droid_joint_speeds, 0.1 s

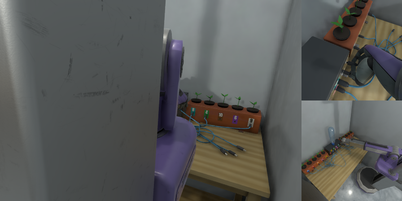R joints -11 79 191 -23 -66 123, 788 85 78, 42 31 -85, -5 -93 -36, 0, tips 13 40 102, 19 60 103, 7 33 80, -9 30 74, -16 31 64. Torso joints 705. Base. Camera -293 -174 444, 89 35 -30, 38 -92 5

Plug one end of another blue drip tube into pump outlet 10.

[0.00, 0.00, 0.000, 0.00, 0.00, 0.00, 1.00, 0.000, 0.000, 0.000, 0.000, 0.000, 0.000, 0.001, -0.005, -0.013, 0.001, -0.003, -0.010, -0.002, -0.001, -0.014, 0.000, 0.000, 0.000, 0.00]
